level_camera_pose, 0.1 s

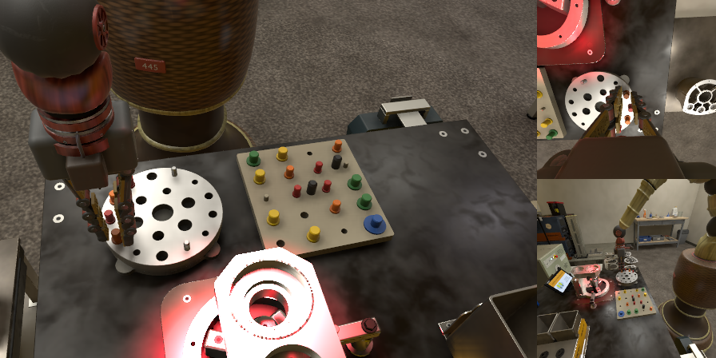R -155 482 319, 0 100 0, -97 0 -25, 17. Base. Camera 547, 6 76 65, 100 -8 0
R461620330500600500403500475017 B500500500

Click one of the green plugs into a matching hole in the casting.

R463617332500600500403500475024
